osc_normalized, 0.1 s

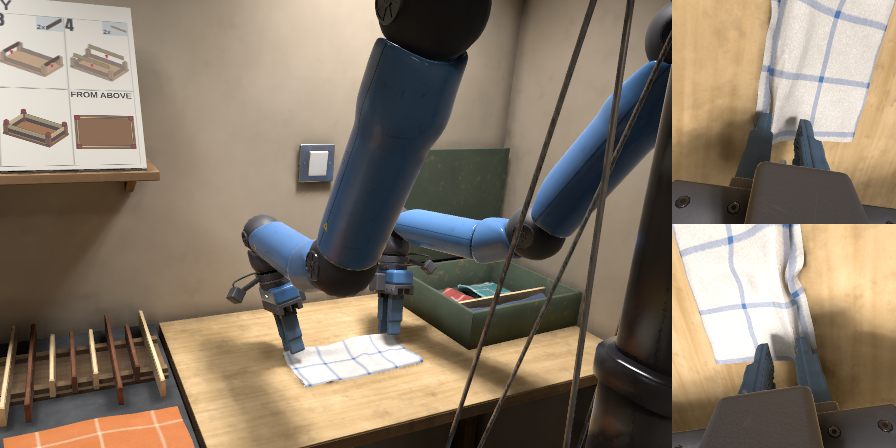R 491 -43 32, -28 14 -95, 96 2 -28, 24. L 494 174 32, -27 -20 -94, -96 3 27, 24. Base. Camera -424 577 549, 85 -45 -26, -45 -89 5

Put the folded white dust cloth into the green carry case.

[0.020, -0.010, 0.065, 0.000, 0.000, 0.000, 0.50, 0.021, 0.017, 0.066, 0.000, 0.000, 0.000, 0.50, 0.000, 0.000, 0.000]
